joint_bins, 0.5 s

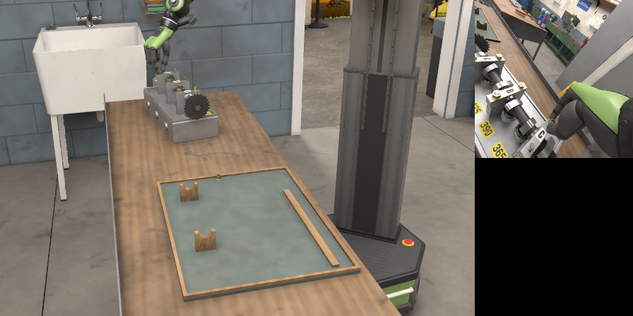R joints -56 96 68 9 114, 373 -665 1019, 1 0 -100, 93 -37 1, 2, tips 14 35 124, 16 58 126, 7 45 70, -10 42 62. Torso joints 876. Base. Camera 1962 347 1562, -82 -37 -43, -41 91 -1

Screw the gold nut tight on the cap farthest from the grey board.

128 128 128 128 128 21 123 117 130 130 138 130 128 128 128 128 128 128 128 128 128 128
